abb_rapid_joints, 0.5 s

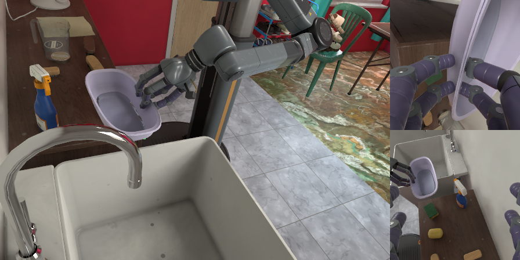R joints 49 28 -26 115 84 -88 77, 620 23 516, 14 78 -60, 98 -21 -5, 151, tips 22 -87 176, 22 87 176, -22 87 176, -22 -87 176. L joints -52 23 43 129 -108 59 -15, 416 398 183, 61 -24 -75, 79 19 58, 0, tips 22 9 175, 22 -8 175, -22 -8 175, -22 9 175. Torso joints 765. Camera 672 1078 699, -43 -64 -64, -89 42 18
T_ROB_R: MoveAbsJ [49.1,28.0,-26.0,115.4,84.3,-87.8,77.2], vmax, fine, tool0;
T_ROB_R: g_MoveTo 151.3;
T_ROB_R: Set_thumb [22.1,-87.4,176.0];
T_ROB_R: Set_index [22.1,87.2,176.1];
T_ROB_R: Set_middle [-22.1,87.2,176.1];
T_ROB_R: Set_ring [-22.1,-87.2,176.1];
T_ROB_L: MoveAbsJ [-52.4,23.4,43.3,128.6,-107.7,59.1,-15.0], vmax, fine, tool0;
T_ROB_L: g_MoveTo 0.0;
T_ROB_L: Set_thumb [22.1,8.8,175.0];
T_ROB_L: Set_index [22.1,-8.4,175.2];
T_ROB_L: Set_middle [-22.1,-7.7,174.8];
T_ROB_L: Set_ring [-22.1,9.4,175.3];
Set_torso [764.5];

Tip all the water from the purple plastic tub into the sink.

T_ROB_R: MoveAbsJ [49.1,28.0,-26.0,115.4,84.4,-87.9,77.2], vmax, fine, tool0;
T_ROB_L: MoveAbsJ [-50.9,23.9,53.1,116.2,-96.5,64.1,-27.7], vmax, fine, tool0;
T_ROB_L: Set_thumb [22.1,-10.9,164.2];
T_ROB_L: Set_index [22.1,21.9,157.8];
T_ROB_L: Set_middle [-22.1,21.6,157.5];
T_ROB_L: Set_ring [-22.1,-21.3,157.7];
